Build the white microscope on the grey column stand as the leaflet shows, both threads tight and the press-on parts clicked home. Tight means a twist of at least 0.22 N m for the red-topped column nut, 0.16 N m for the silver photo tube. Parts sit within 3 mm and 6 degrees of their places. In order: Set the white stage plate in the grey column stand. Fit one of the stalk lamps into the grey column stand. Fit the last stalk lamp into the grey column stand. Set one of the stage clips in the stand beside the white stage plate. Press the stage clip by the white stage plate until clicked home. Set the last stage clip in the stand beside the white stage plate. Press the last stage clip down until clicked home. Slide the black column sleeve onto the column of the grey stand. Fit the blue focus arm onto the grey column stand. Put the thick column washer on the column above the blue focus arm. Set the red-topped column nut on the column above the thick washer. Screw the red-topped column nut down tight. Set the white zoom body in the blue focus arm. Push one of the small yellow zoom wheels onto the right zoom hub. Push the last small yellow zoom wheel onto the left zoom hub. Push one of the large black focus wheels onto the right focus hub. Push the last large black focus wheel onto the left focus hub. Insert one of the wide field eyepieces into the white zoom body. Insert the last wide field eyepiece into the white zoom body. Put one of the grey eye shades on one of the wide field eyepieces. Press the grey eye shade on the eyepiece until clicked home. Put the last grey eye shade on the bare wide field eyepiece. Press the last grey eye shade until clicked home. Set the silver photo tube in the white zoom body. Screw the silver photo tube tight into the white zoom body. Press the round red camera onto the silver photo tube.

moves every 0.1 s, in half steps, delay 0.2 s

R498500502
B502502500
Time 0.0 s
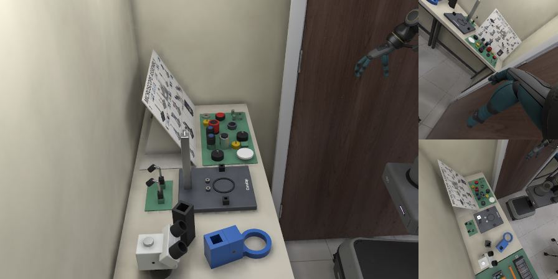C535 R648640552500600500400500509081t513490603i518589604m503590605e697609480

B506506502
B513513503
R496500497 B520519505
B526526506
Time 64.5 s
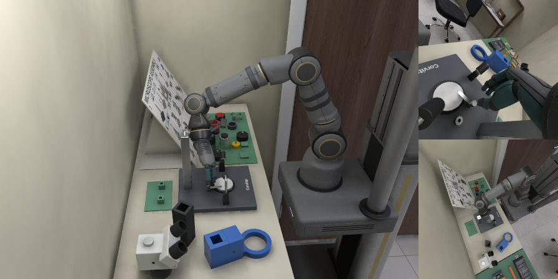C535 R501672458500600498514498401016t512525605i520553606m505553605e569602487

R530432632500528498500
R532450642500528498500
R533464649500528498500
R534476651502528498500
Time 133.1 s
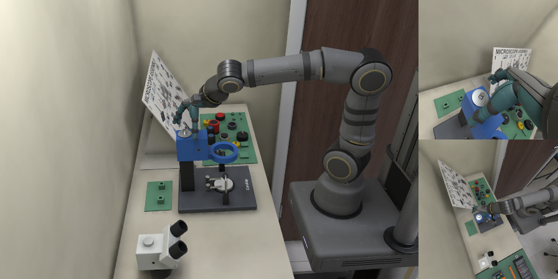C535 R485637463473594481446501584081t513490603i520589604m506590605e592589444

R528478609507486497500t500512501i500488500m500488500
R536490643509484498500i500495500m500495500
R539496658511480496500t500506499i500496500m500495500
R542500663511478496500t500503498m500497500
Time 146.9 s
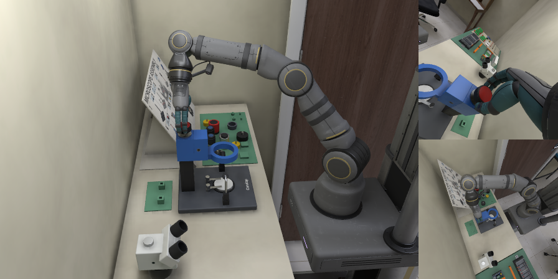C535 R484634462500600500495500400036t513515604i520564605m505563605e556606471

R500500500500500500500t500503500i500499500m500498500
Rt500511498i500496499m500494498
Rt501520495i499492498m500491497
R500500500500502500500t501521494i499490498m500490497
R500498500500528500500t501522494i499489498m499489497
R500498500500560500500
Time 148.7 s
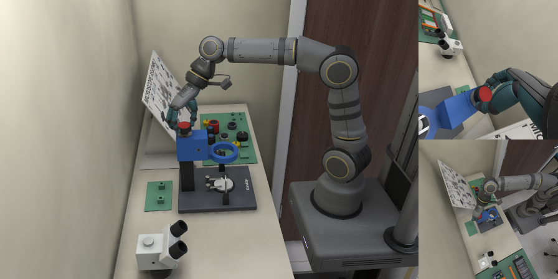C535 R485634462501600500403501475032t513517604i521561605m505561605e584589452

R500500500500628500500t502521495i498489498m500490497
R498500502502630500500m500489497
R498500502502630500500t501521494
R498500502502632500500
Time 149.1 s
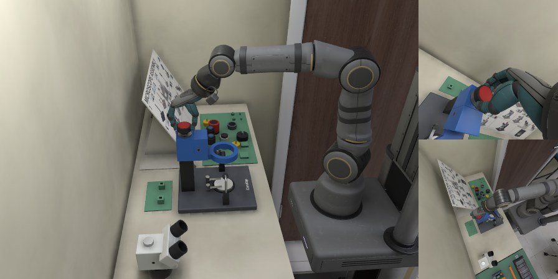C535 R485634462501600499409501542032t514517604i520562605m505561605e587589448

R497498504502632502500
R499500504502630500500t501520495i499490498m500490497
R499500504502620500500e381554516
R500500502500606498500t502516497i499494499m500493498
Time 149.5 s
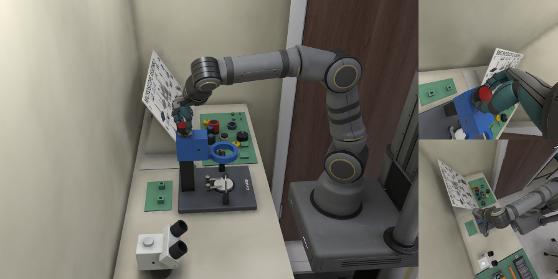C535 R484634462500600499466501594032t513517604i520561605m505561605e570593453

R502500502500576498500t501506499i499498499m500497499
R502500502500542498500t501500500i500501500m500501500
R502500502500500500500t501499500i500502500m500501500
R502500502500468500500t501499500i500502500m500502500
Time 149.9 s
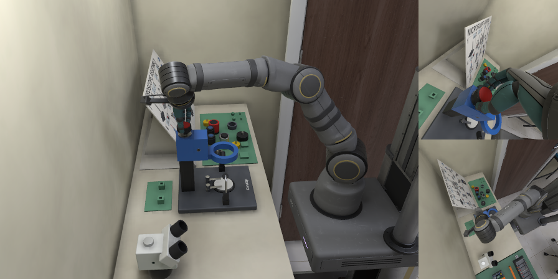C535 R484634462500600500524500597033t512515605i520561605m506561605e555602453

R502500502500454500500t500498500i500503500m500502500
R500500500500456500500t500496500i500505500m500505500
R500500500498462500500t499494500i500506500m500506500
R500498500498466500500t499496500
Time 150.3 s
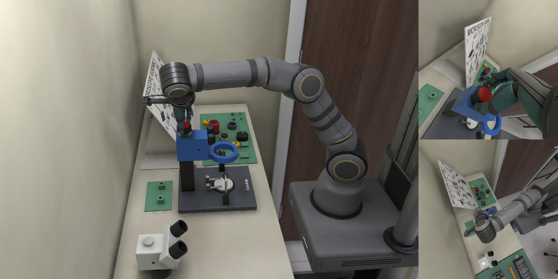C535 R484634462500600501509499600039t513513605i520564605m506564605e562598454

R500498500500466500500t500499500
R500498502500462500500
R500500502500436500500
R500500502498404500500
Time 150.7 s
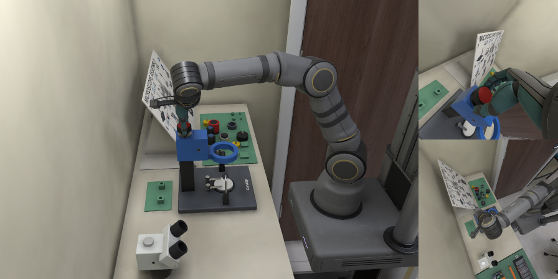C535 R484634462500600500487500599048t513509605i520569605m506569605e568594454

R502500500500378500500
R502500500500368500500
R500498500500368500500
R498496502500370502500
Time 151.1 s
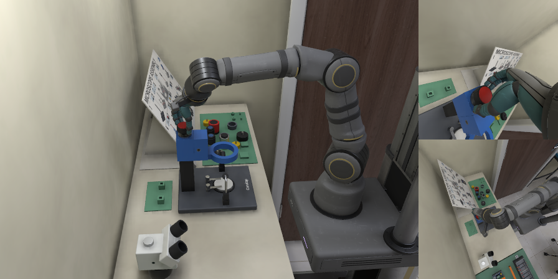C535 R485635462501600500434501575047t513509605i520569605m506569605e584589450

R497496504498370502500
R497496506497368504500
R495496503498366502500
R496498501498364502500
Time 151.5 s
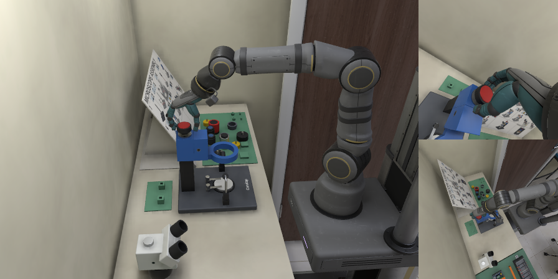C535 R485635462502600501400502505047t513509605i520569605m506569605e587589450

R496498499498364502500e418532588
R498500500496364499500
R500500502496372499500
R500500502498386500500t500502500i500498500m500498500
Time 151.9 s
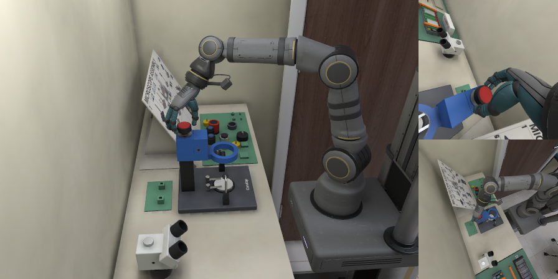C535 R484634462500600501435501424047t513509605i520569605m506569605e574594463

R500502502498410500500t500508500i500495500m500495500
R500502502498436498500t500507500m500495500
R502502500498464498500t500504500i500495500m500495500
R500500500500484498500t500504500i500495500m500495500
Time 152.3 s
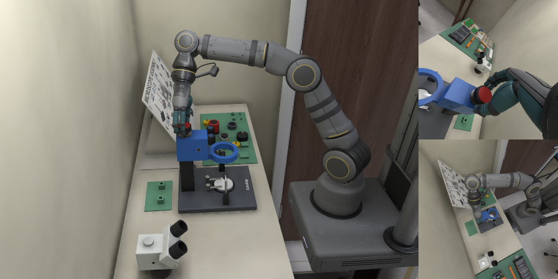C535 R484634462499600500485500401041t513513605i520566605m506566605e558605472

Rt500504500i500495500m500497500
Rt500502499i500499499
Rt500510498i499495499m500495498
R502500502500502500500t501518495i499491498m500491497
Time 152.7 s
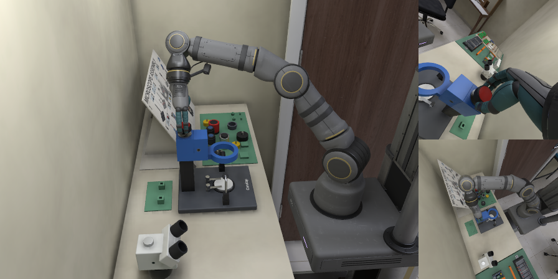C535 R484634462500600500496500400034t513516605i520563605m506563606e556607472

R502500500500526500500
R500498500500558500500t502518495i499490498m500490497
R500498500500594500500t502519495i498489498
R500498500500614500500t503521495i498489498m499489497
R500498500500626500500
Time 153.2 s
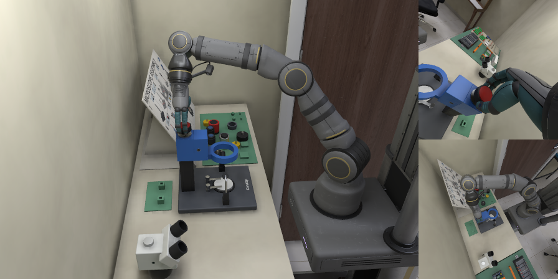C535 R484634462500600500468500405031t512518604i521561605m506562605e564600470

R500498500500630502500
R500500500500630502500t503521495
R500500500502630502500t502520495i499490498m500491497
R500500502500628500500t502519495
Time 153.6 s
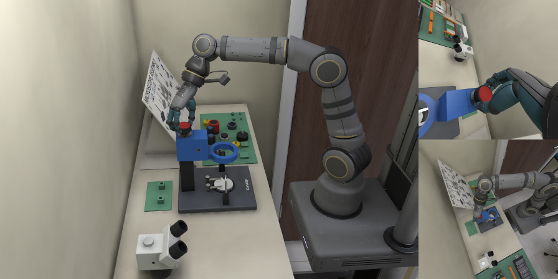C535 R484634462501600500416500446031t512517604i520561605m505561605e581590456

R500500500500624500500t502517496i499491498m500492498
R500500500500624500500
R500500500502626500500
R498500502502630500500
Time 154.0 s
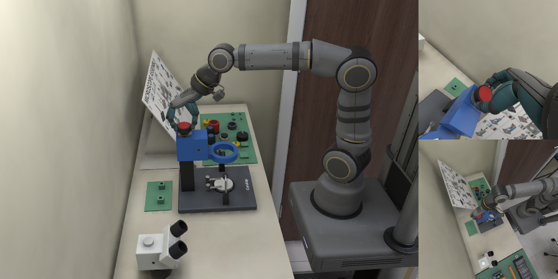C535 R485635462501600499402501521031t513518604i521561605m505561605e588589448

R498498502504630501500
R498498502504632501500
R498498502502632500500
R497500504502624500500e376554519
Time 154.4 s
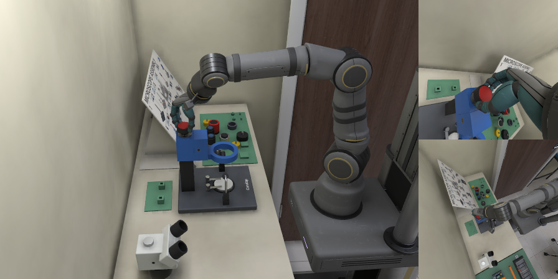C535 R485635462500600499445501583031t513518604i521561605m505561605e577591452

R497500504502612498500t502516496i499492498
R499500504502582498500t501507499i499496499m500497499
R500500502502550498500t501500500i500501500m500501500
R500500502500508498500t501500500i500502500
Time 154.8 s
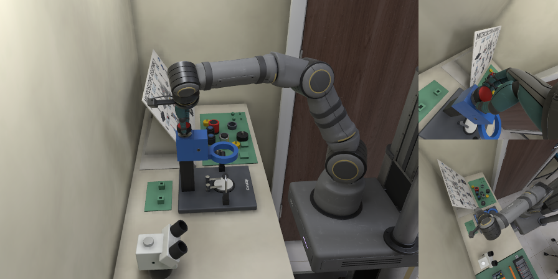C535 R484635462499600499514501599031t512517604i520561605m505561605e558600454

R500500502500472498500t501499500i500503500m500502500
R500498502500440500500t502499500i500503500m500502500
R502498502500416500500t501497500i500504500m500504500
R502498500500396500500t501494500i500505500m500507500
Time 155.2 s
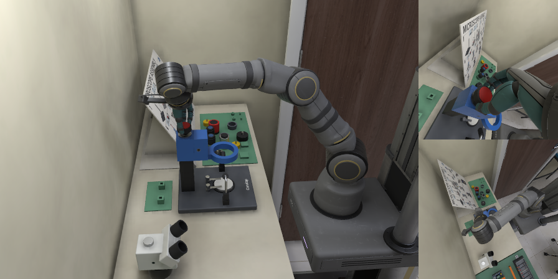C535 R484635462500600500517500599036t512514605i520563605m505563605e560599454

R502498500500380500500m500505500
R500500500500370500500t500497500i500503500
R500500500498366500500
R500500500498368500500
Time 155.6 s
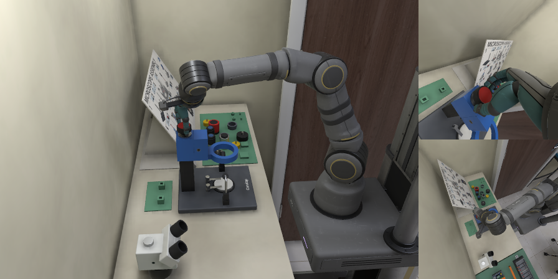C535 R485635462501600500454500589047t513509605i520568605m505569605e579591452

R498496502500370502500
R497496504499370504500
R495496503499368504500
R495496503498366502500
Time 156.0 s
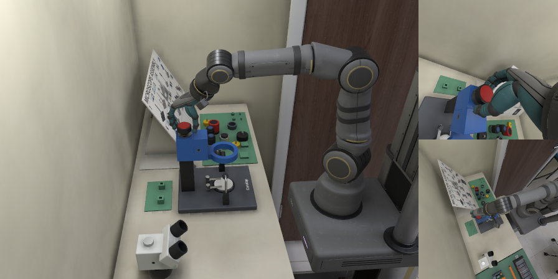C535 R485635462502600500404502529047t513509605i520569605m505569605e588589448

R496496501498364502500
R496498501496364501500e422530589
R498498502496364501500
R498498502496372499500
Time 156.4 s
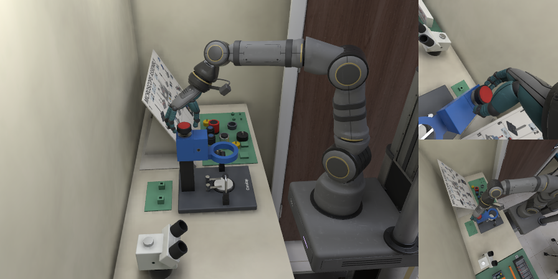C535 R485635462501600502413501450047t513509605i520569605m505569605e579591458

R500498502498382500500t500501500i500499500m500499500
R500502502498404498500t500506500i500495500m500495500
R500502502498430498500
R500502500498458498500i500495500m501495500
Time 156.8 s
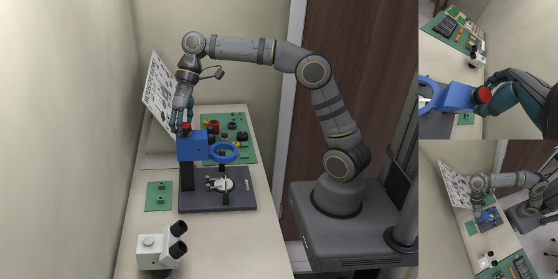C535 R484634462499600501478500402045t513510605i520568605m505568606e562602471

Rt500504500i500495500m501495500
R502500500t500504500i500495500m500499500
Rt500504500i499500500
Rt500501499i499500500m500498499
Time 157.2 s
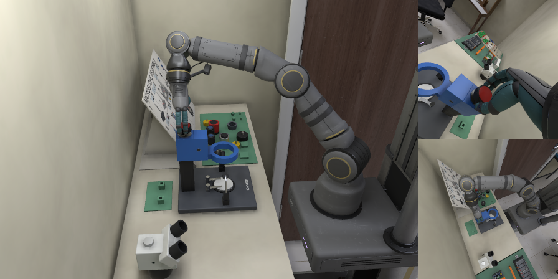C535 R484635462500600500496500400035t513515605i520563605m506563606e556607472

Rt501509498i499495499m500493498
R500500500500520500500t501516496i499490498m500489497
R500498500500552500500t502521495i499488498m500487497
R500498500500586500500t502520495
R500498500500610500500t502521495i499489498
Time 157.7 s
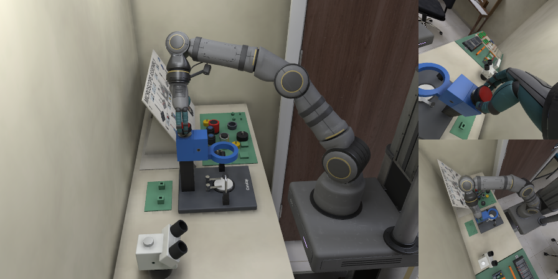C535 R484635462500600500490500400032t512517604i520562605m505562605e560604472

R502498502500624500500
R502500502500630500500t503521494
R502500502502632500500t504520495i499491498
R500500502502630500500t504519495m499490497
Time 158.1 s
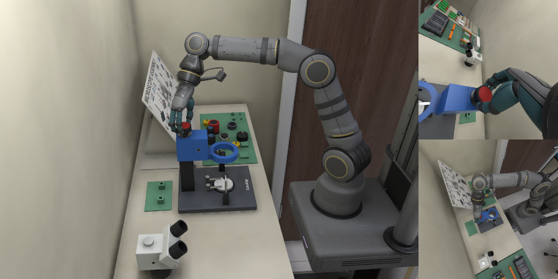C535 R484635462501600500431500427031t511518604i520561605m505561606e577592461

R500500502500628500500t503517496
R500500500500626502500t503516496i498491498m500491497
R500500498500626500500
R500500498502628500500t502515496i498491498m500492497
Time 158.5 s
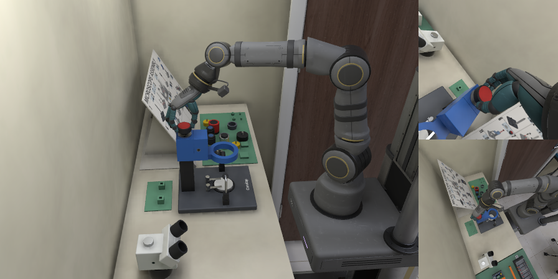C535 R484635462501600500400501498031t512518604i521561605m505561605e587589449

R498500500502630500500t502516496
R498498500504630503500t502517496i498489498m500490497
R498498502504632503500t503519495
R498498502502632500500t503520495i498488498m500490497e381540536
